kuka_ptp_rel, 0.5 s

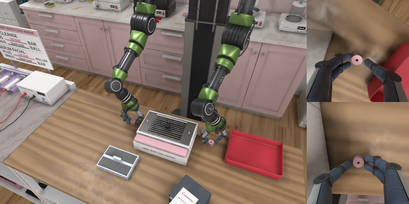R joints 8 19 43 39 -79 60, 514 -212 26, 0 0 -100, 16 -99 0, 29, tips 0 -23 144, 12 23 146, -12 22 146. L joints -10 18 45 -32 -88 -49, 492 208 28, 0 0 -100, -39 92 0, 29, tips 0 23 145, 12 -23 146, -12 -23 147. Torso joints 842. Base. Camera 1162 241 887, -65 -32 -69, -40 91 -5

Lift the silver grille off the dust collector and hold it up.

R: PTP_REL {A1 -1.19, A2 -18.20, A3 38.46, A4 3.25, A5 -2.79, A6 -3.98}
R: GRIP(41.7)
L: PTP_REL {A1 -2.50, A2 -9.41, A3 20.77, A4 -8.56, A5 6.64, A6 -28.25}
L: GRIP(42.0)
L: SET_index({index_x 0.0, index_y 1.0, index_z 0.0})
L: SET_middle({middle_x 0.0, middle_y 1.0, middle_z 0.0})
